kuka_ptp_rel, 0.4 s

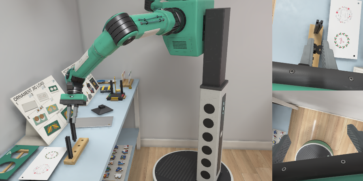R joints 105 2 77 143 91 94 -103, 228 -546 466, 30 -20 -93, -66 -75 -6, 110. L joints 64 94 -101 98 57 -74 -46, 320 744 179, -22 49 -84, 91 41 0, 15. Torso joints 795. Base. Camera -455 1359 637, 52 -78 -33, -84 -54 -5

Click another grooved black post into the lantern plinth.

R: PTP_REL {A1 -0.01, A2 -0.10, A3 -0.04, A4 0.05, A5 -0.03, A6 0.00, A7 0.05}
L: PTP_REL {A1 1.14, A2 0.96, A3 5.11, A4 13.77, A5 -3.94, A6 -8.41, A7 -0.78}
L: GRIP(0.5)
